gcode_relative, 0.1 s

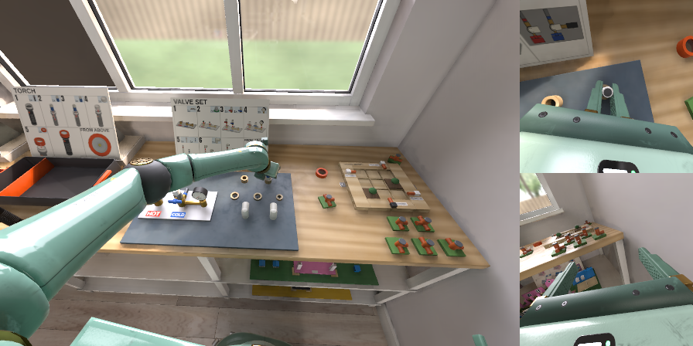R 237 -531 30, 98 -20 -7, -20 -98 -3, 110. L 664 71 58, 51 -15 -85, -27 -96 1, 15. Camera 146 14 594, 69 12 -71, 18 -98 0

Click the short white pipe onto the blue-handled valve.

T2 G91 G1 X0.0 Y0.0 Z0.0 A0.0 B0.0 C0.0 S7.7
